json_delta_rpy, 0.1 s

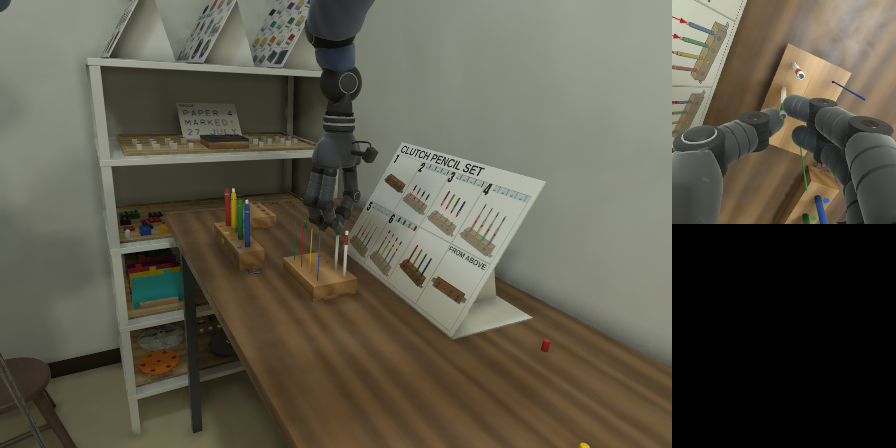R 721 -207 136, -1 -2 -100, -99 -16 1, 2, tips 0 -11 177, 15 8 177, -15 19 178. Base. Camera 178 -846 412, 62 72 -32, 77 -64 5

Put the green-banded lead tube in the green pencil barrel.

{"arm": {"position": {"x": -0.7, "y": 0.9, "z": 9.0}, "grip": 0.00}}
